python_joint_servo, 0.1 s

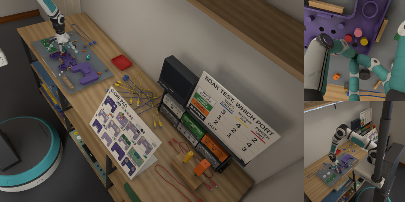R joints -17 56 100 -9 25 -21, 562 136 860, 2 -6 -100, 70 72 -3, 9, tips 0 -12 133, 107 -34 135, 7 9 133, -8 11 132, -102 -33 137. Torso joints 829. Base. Camera 40 -1109 1983, 51 37 -78, 73 -66 17
arm.servo_j([-0.293, 0.971, 1.740, -0.150, 0.433, -0.373])
arm.gripper.move(0.009)
arm.move_thumb(0.000, -0.012, 0.133)
arm.move_index(0.107, -0.034, 0.135)
arm.move_middle(0.007, 0.009, 0.133)
arm.move_ring(-0.008, 0.011, 0.132)
arm.move_little(-0.102, -0.033, 0.137)
torso.move(0.829)
base.move(0.000, 0.000, 0.000)

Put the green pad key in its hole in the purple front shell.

arm.servo_j([-0.294, 0.970, 1.742, -0.151, 0.431, -0.369])
arm.gripper.move(0.005)
arm.move_thumb(0.000, -0.010, 0.131)
arm.move_index(0.106, -0.034, 0.135)
arm.move_middle(0.005, 0.009, 0.132)
arm.move_ring(-0.007, 0.009, 0.131)
arm.move_little(-0.102, -0.033, 0.138)
